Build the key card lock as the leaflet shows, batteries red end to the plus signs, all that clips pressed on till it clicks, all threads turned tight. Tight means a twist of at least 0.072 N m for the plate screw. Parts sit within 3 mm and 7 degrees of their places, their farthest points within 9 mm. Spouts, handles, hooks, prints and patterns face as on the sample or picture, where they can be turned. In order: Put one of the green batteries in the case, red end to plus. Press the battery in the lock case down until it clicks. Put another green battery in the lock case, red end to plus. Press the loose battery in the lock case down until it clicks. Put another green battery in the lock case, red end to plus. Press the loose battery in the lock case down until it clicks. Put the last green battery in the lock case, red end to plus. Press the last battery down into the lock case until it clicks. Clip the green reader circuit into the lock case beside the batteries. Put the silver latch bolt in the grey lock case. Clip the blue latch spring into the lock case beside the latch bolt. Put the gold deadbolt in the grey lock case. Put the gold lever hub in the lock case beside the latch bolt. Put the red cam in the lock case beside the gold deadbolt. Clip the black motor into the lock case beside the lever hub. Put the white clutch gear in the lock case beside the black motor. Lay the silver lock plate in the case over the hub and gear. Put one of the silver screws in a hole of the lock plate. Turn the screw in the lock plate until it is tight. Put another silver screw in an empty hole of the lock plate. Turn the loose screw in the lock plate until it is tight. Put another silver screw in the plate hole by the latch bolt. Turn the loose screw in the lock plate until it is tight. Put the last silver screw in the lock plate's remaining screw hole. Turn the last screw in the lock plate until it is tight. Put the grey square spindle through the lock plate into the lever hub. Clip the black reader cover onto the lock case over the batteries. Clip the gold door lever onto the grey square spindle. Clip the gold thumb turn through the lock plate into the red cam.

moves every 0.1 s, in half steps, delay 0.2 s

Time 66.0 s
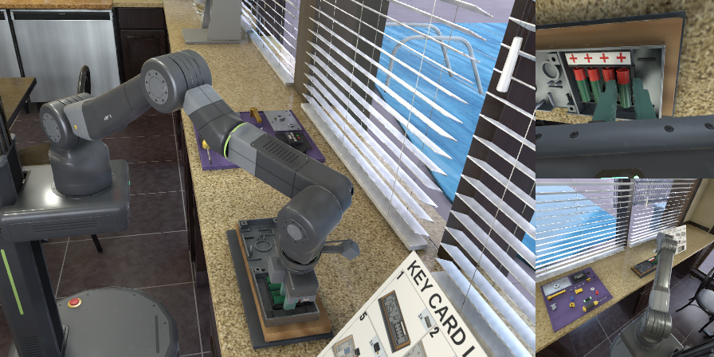C530 R515657406495597524520525405019e459571458

R500480491485500497500
R500492491474500494500
R499494489468500492500
R499496489469500494500
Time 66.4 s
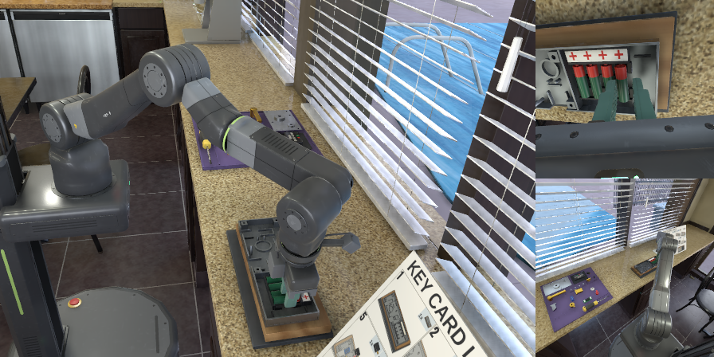C530 R515654404497599514520515403019e457565461

R498502492480500497500
R499508498
R498510501
R499512503
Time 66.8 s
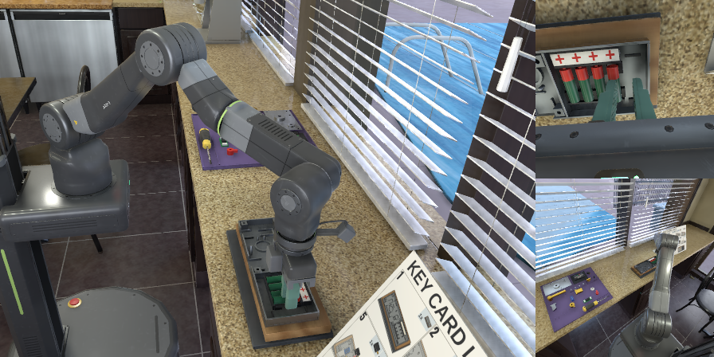C530 R515655402500600500521500402018e456560464

R499514503
R499516503
R499520503
R497518504
